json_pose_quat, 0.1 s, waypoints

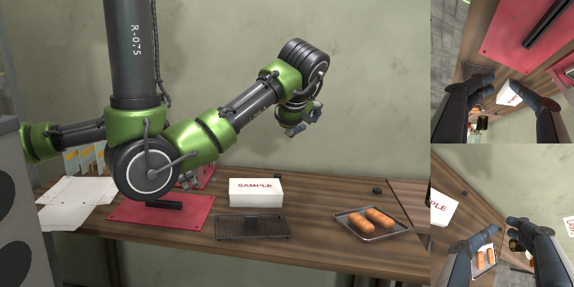R 451 -466 275, 85 -27 -45, 24 -56 79, 15, tips 0 -16 146, 12 15 146, -12 15 147. L 372 -178 119, 24 -35 -91, 89 46 6, 26, tips 0 22 146, 12 -21 147, -12 -21 147. Base. Camera -353 -436 488, 92 24 -33, 24 -97 -2
{"right": {"position": [0.451, -0.466, 0.275], "rotation": [0.337, 0.788, 0.326, 0.400], "gripper": 0.015, "thumb": [0.000, -0.016, 0.146], "index": [0.012, 0.015, 0.146], "middle": [-0.012, 0.015, 0.147]}, "left": {"position": [0.372, -0.178, 0.119], "rotation": [0.196, 0.514, 0.830, -0.088], "gripper": 0.026, "thumb": [0.000, 0.022, 0.146], "index": [0.012, -0.021, 0.147], "middle": [-0.012, -0.021, 0.147]}, "base": [0.000, 0.000, 0.000]}

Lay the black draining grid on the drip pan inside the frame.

{"right": {"position": [0.370, -0.489, 0.246], "rotation": [0.295, 0.888, 0.107, 0.335], "thumb": [0.000, -0.017, 0.146], "index": [0.012, 0.015, 0.147]}, "left": {"position": [0.358, -0.266, 0.112], "rotation": [0.181, 0.564, 0.796, -0.120]}}
